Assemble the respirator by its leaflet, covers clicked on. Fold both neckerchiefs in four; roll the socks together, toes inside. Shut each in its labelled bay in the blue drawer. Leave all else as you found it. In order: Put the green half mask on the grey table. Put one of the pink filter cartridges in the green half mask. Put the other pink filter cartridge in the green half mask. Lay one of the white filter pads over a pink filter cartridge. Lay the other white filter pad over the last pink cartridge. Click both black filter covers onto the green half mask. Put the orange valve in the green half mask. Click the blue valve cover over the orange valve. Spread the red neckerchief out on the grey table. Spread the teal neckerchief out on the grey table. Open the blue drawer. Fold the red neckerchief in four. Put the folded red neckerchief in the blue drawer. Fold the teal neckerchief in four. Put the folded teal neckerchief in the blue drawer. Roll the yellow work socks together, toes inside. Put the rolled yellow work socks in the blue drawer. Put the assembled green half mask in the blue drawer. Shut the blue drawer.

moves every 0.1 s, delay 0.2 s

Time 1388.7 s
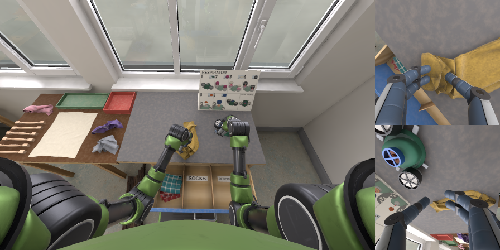C557 R547677359473593525462514408029t500476645i512522647m488523647e553657247 L491701337489599488567516573026t500522645i512479647m488479646e446656254 E500557

L502502502516500486500
L501501501514500487500
L500500500510500491500
hold
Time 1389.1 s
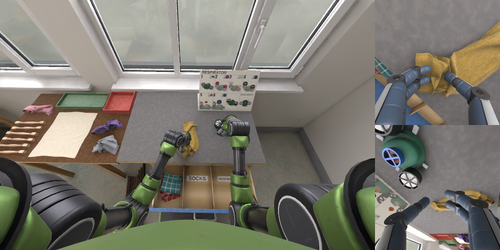C557 R547677359473593525462514408029t500476645i512522647m488523647e553657247 L493702339504600505567493574026t500522645i512479647m488479646e442656245 E500557

hold
hold
hold
hold
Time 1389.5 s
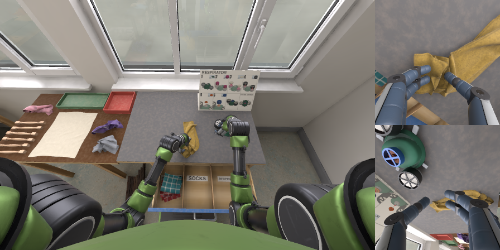C557 R547677359473593525462514408029t500476645i512522647m488523647e553657247 L494702340510599512567484573026t500522645i512479647m488479646e440656242 E500557

L500496498502500498500
L501493497504500496500
L499491495505500495500
L496491494
L496493495502500498500
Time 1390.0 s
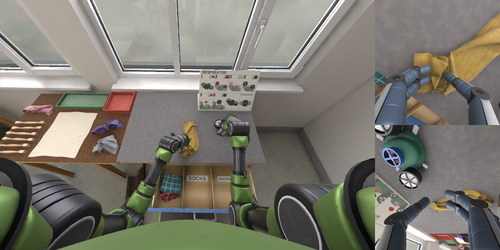C557 R547677359473593525462514408029t500476645i512522647m488523647e553657247 L494701339513598514566481572026t500522645i512479647m488479646e439656239 E500557

L497496497
hold
hold
hold
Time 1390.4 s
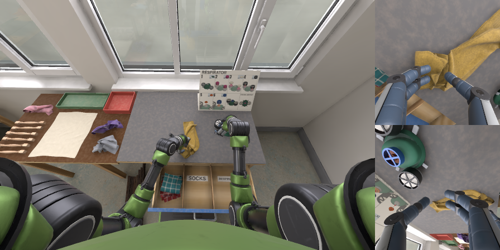C557 R547677359473593525462514408029t500476645i512522647m488523647e553657247 L493699338515597517566477572026t500522645i512479647m488479646e439656237 E500557

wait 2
Lt500501500i500499500m500499500
L497500496497500503500t500508500i500492500m500492500
L494502493493500507500
L493504492490500509500
L493506492490500509500
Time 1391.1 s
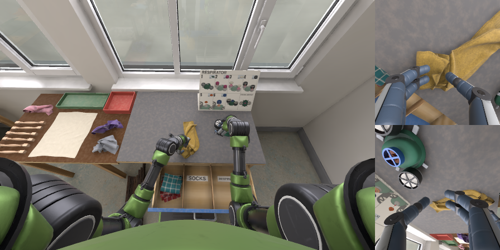C557 R547677359473593525462514408029t500476645i512522647m488523647e553657247 L492699337512598513566482573037t500528645i512473647m488474646e439656238 E500557

L494508493493500507500
L495509493
L496510494501500499500
L497510495505500495500
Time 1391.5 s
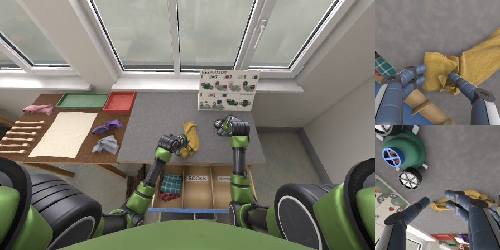C557 R547677359473593525462514408029t500476645i512522647m488523647e553657247 L489702334504600505568494574042t500530645i512471647m488471646e440656241 E500557

L497508496506500495500
L497506497505500496500
hold
hold
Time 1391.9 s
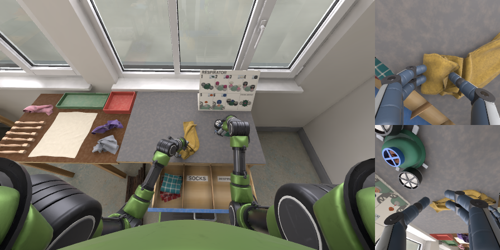C557 R547677359473593525462514408029t500476645i512522647m488523647e553657247 L489705333508599510567487573042t500530645i512471647m488471646e438656236 E500557

hold
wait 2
L500497499498500502500t500499500
L499493497495500504500t500492498i500506499m500506499
L499490496493500505500t500484495i500512497m500512497
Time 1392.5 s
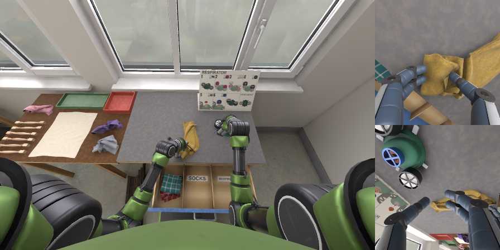C557 R547677359473593525462514408029t500476645i512522647m488523647e553657247 L488705334509599510567486573042t500530645i512472646m488471646e438656236 E500557

L498490495492500507500t500479493i500517496m500517496
L497493494492500508500t500483494i500514496m500514496
L497495494492500508500t500493499i500507499m500507499
L498500495493500507500t500501503i500502501m500502501
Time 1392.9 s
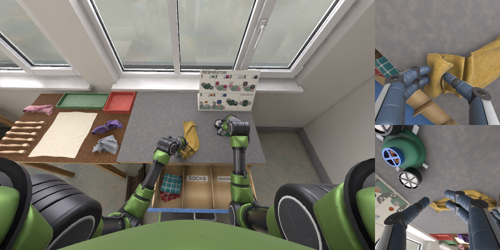C557 R547677359473593525462514408029t500476645i512522647m488523647e553657247 L488702332503600503568496574012t500513640i512484643m488484643e440656240 E500557

L498503496494500505500t500504504i500500502m500499502
L499506496495500504500t500504503i500499502m500499502
L499505497t500503502
L499504498498500502500t500502502m500499501
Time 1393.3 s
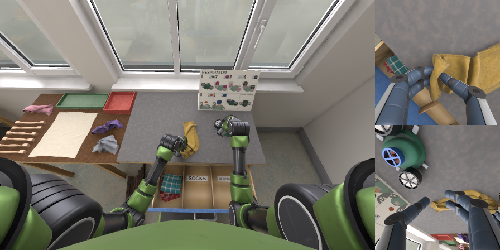C557 R547677359473593525462514408029t500476645i512522647m488523647e553657247 L487702330495600495567507574009t500512642i512487645m488486644e441656243 E500557

L499502499t500502502i500499501
hold
hold
hold
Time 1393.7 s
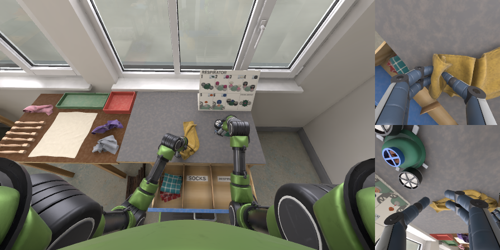C557 R547677359473593525462514408029t500476645i512522647m488523647e553657247 L487704330493599492567511573013t500515645i512485646m488485646e441656244 E500557

Lm500500501
L500499499502500498500t500497499i500503499m500503500
L500500499505500495500t500491496i500508497m500507498
L499501499508500493500t500486494i500512496m500511496
L500501499510500491500m500510496
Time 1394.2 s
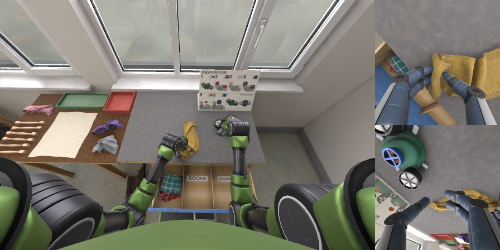C557 R547677359473593525462514408029t500476645i512522647m488523647e553657247 L487704330496600495567506574005t500511643i512489645m488489645e441656243 E500557

L500501499510500491500t500491496i500508497
L501501500510501491500t500491496i500508497m500508497
L501501500508500492500
L501501500507500494500
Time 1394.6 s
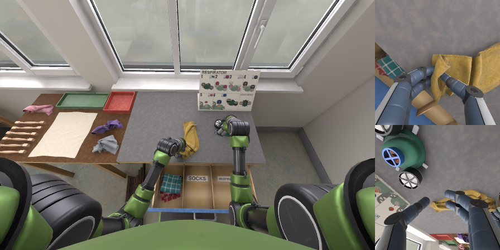C557 R547677359473593525462514408029t500476645i512522647m488523647e553657247 L487704330506600506568491573002t500509642i512491645m488491644e438656236 E500557

L500500500505500495500
L500500499504500497500
L500499500503500498500
L500500499
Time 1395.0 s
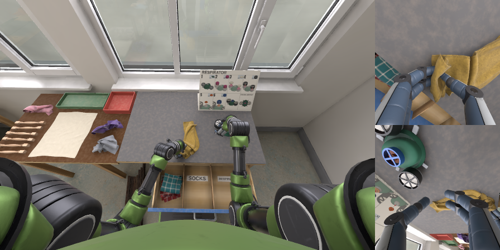C557 R547677359473593525462514408029t500476645i512522647m488523647e553657247 L487705331511599512567483572001t500509642i512491645m488491644e436655232 E500557

hold
hold
hold
hold
hold
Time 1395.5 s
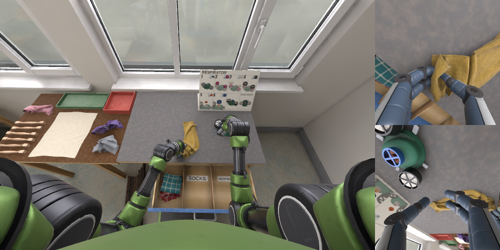C557 R547677359473593525462514408029t500476645i512522647m488523647e553657247 L487705331512598513567482572001t500509642i512491644m488491644e436655231 E500557

L499497499495500504500
L499494498490500509500
L499492499486500512500
L499492499485500514500
L499492499484500515500
L499493498484500515500
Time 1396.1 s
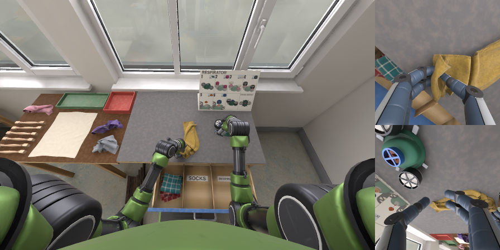C557 R547677359473593525462514408029t500476645i512522647m488523647e553657247 L487703330502600502568497573001t500509642i512491645m488491644e439656239 E500557

L500494499483500515500
L499495499483499515500
L500496500483500516500
L501498500483500516500
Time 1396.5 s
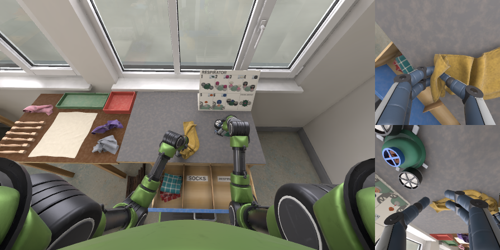C557 R547677359473593525462514408029t500476645i512522647m488523647e553657247 L486701329485597483566523571001t500509642i512490645m488490645e445656252 E500557

L502499501483500516500
L502500501483500516500
L502500502483500516500
L502500502483500515500
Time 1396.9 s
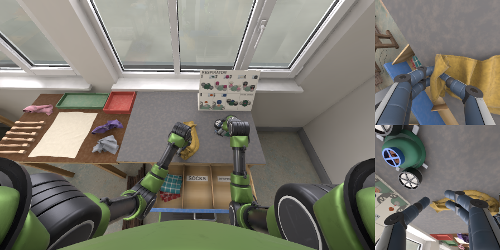C557 R547677359473593525462514408029t500476645i512522647m488523647e553657247 L486701329467587464559549564001t500508642i512490645m488490645e453654265 E500557

L502500502484500515500
L503501502484500514500i500509497
L503502503485500514500
L502503503486500513500t500492497
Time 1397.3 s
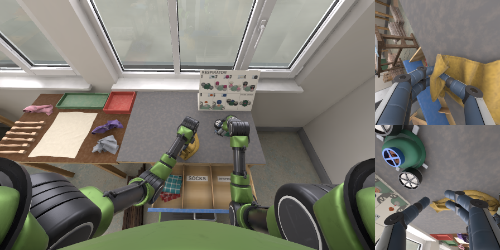C557 R547677359473593525462514408029t500476645i512522647m488523647e553657247 L486701330451569446547573551001t500508642i512490645m488490645e461650277 E500557

L502503502487500512500
L502503502489500511500
L502502501492500507500t500492497m500509497
hold
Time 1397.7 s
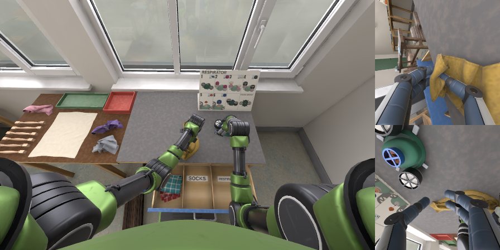C557 R549678357473593525463514408029t500476645i512522647m488523647e556657245 L490702328443553437536585539000t500508642i512490646m488490645e471644284 E500557

Lt500492497i500510496
Lt500491497
Lm500510496
Lt500491496
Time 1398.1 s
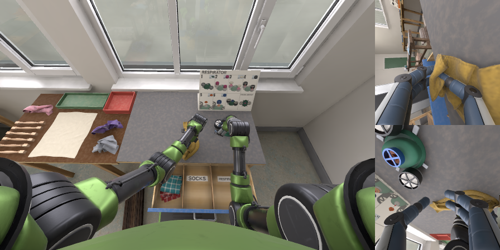C557 R549678356473593525463514408029t500476645i512522647m488523647e556657244 L490702328441547434532588535000t500507642i512490646m488490646e472642287 E500557

L499500499503500498500t500494497i500509496m500508496
L500499500508501494500t500503500i500501498m500500499
L501498501512501490500t500513502i500491500m500491500
L502498502514501488500t500516503i500488501m500488501
L502498502515500486500t500516503i500488501m500488501
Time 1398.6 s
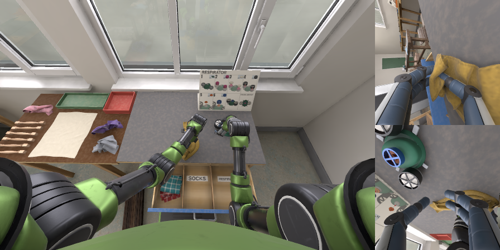C557 R549678357473593525463514408029t500476645i512522647m488523647e556657245 L490702328443553437536585539003t500509643i512489646m488489646e470645283 E500557

L503499503516500485500i500493501m500493501
L504499504517500484500t500507501i500497500m500497500
L504499505517500484500t500506501
L504500505517500484500t500506501
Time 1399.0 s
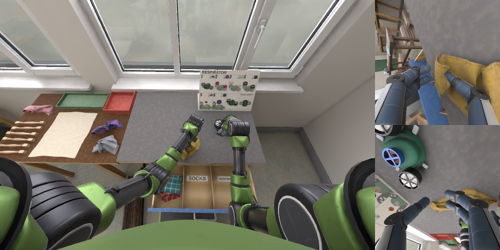C557 R547677359473593525462514408029t500476645i512522647m488523647e553656247 L489702333453572449549569553028t500522645i512477647m488477647e461650277 E500557

L505500505517500484500
L505500505517500485500
L504500505516500485500
L504500504515500486500
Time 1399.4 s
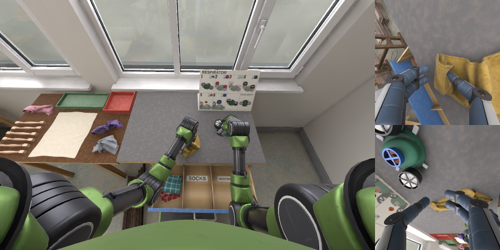C557 R547677359473593525462514408029t500476645i512522647m488523647e553657247 L491702335468588465560547565032t500526645i512477647m488477646e455653267 E500557

L503500504515500487500t500501501
L503499503514500488500
L502499502512500488500t500499500
L501499500511500489500t500497499
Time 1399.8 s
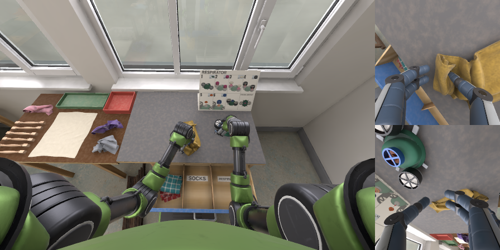C557 R547677359473593525462514408029t500476645i512522647m488523647e553657247 L493702337483597482566525571034t500528646i512477647m488477646e449656258 E500557

L500499499510500491500t500497499
L499499498508500493500
hold
L499499499t500499500
